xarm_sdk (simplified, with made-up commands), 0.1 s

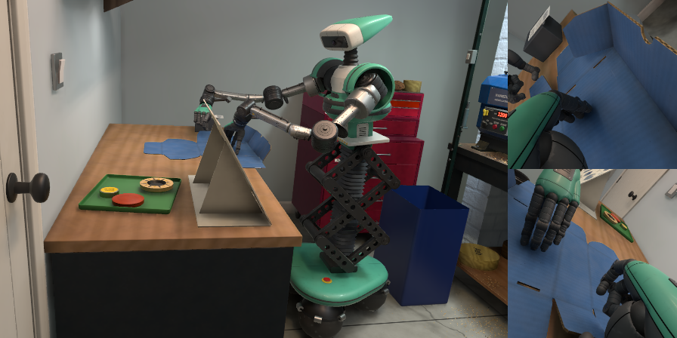R 643 -148 886, 7 28 -96, 23 93 28, 31, tips 16 15 107, 16 78 107, 6 44 74, -10 40 66, -22 39 60. L 537 28 855, 15 -2 -99, -6 100 -3, 96, tips 15 13 122, 21 -106 124, 4 -106 126, -13 -107 122, -28 -104 102. Base. Camera 854 1798 1303, -22 -93 -28, -98 20 8
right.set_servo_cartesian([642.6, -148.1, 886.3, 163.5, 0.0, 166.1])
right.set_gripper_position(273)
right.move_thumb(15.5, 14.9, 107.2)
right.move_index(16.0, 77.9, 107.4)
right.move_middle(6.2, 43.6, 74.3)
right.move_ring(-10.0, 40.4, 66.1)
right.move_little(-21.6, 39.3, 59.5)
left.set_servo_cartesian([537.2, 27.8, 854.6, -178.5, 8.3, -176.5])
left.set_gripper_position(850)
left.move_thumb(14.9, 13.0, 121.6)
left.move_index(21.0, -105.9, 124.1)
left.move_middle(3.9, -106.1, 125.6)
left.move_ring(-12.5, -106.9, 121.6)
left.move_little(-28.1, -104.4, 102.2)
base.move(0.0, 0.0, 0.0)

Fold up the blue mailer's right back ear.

right.set_servo_cartesian([644.3, -130.8, 902.5, 156.8, -0.2, 166.1])
right.set_gripper_position(259)
right.move_thumb(16.5, 16.9, 106.2)
right.move_index(16.1, 77.6, 107.9)
right.move_ring(-10.3, 40.1, 66.0)
right.move_little(-21.4, 39.4, 59.5)
left.set_servo_cartesian([536.5, 28.5, 842.8, -178.3, 7.6, -176.3])
left.set_gripper_position(790)
left.move_thumb(18.8, 8.7, 122.6)
left.move_index(21.1, -105.7, 124.2)
left.move_middle(4.1, -103.5, 126.8)
base.move(-0.1, 0.1, 0.0)
